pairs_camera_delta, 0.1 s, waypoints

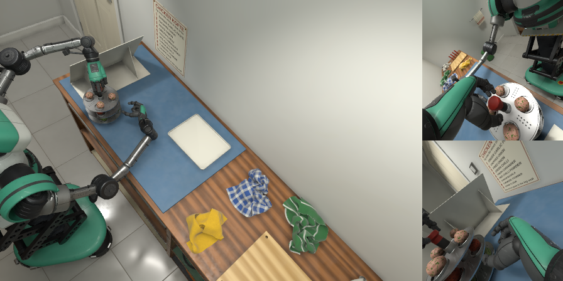R -442 -173 1499, -93 -24 28, 36 -78 52, 30, tips 15 15 125, 15 78 126, 6 44 74, -10 40 66, -21 39 60. L -561 -259 1402, -12 51 85, -33 -83 45, 48, tips 15 -15 124, 23 -78 126, 7 -79 125, -10 -39 64, -22 -39 59. Base. Camera 1354, 13 -51 -85

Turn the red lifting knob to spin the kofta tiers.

R: position x=+0 y=+0 z=+0 rotation rx=+0.0 ry=+0.5 rz=-0.4 grip=+1 thumb thumb_x=+0 thumb_y=+0 thumb_z=+0 index index_x=+0 index_y=+0 index_z=+0 middle middle_x=+0 middle_y=+0 middle_z=+0 ring ring_x=+0 ring_y=+0 ring_z=+0 little little_x=+0 little_y=+0 little_z=+0 | L: position x=-1 y=+3 z=+8 rotation rx=-1.4 ry=+0.3 rz=-0.4 thumb thumb_x=+0 thumb_y=+0 thumb_z=+0 index index_x=+0 index_y=-1 index_z=+0 middle middle_x=+0 middle_y=+0 middle_z=+0 ring ring_x=+0 ring_y=-1 ring_z=+2 little little_x=+1 little_y=+0 little_z=+0 | base forward=+0 left=+1 turn_left=+0.0
